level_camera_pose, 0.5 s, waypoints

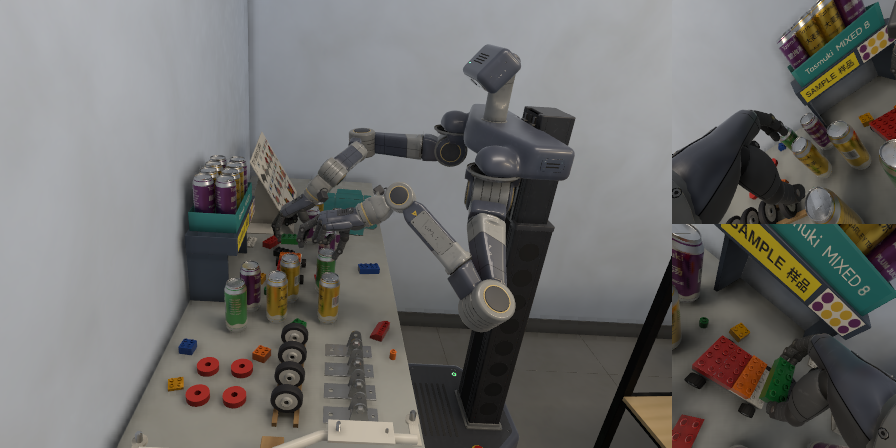R -93 645 1293, 1 100 -1, -100 1 -3, 57, tips 14 12 124, 24 84 125, 6 85 125, -10 43 56, -22 42 51. L -8 538 1025, -37 93 0, 93 37 0, 73, tips 15 -3 124, 24 -91 125, 6 -91 125, -10 -40 66, -21 -39 59. Base. Camera 1568, 3 42 91, 100 -6 0
R477661573501600499400501497057t500500500i500500500m500500500r500500500l500500500 L498634506463593500593537500073t500500500i500500500m500500500r500500500l500500500 B500500500

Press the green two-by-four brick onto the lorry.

R477664573500600499400500501042t503539489i498479497m500480496 L498634506463593501593537500073t500501500
